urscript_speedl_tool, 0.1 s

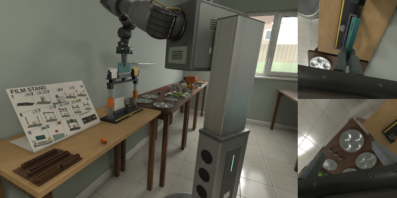R 222 47 1392, 0 100 0, -85 0 -53, 110. L -173 40 1210, 0 100 0, -90 0 44, 8. Camera 417, 1 23 97, 100 -4 0

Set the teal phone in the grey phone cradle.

speedl(in_tool([0.000, 0.000, 0.000, 0.00, 0.00, 0.00]), a=5) # right
rq_move(0) # right
speedl(in_tool([0.006, 0.000, 0.010, 0.00, 0.00, 0.00]), a=5) # left
rq_move(255) # left
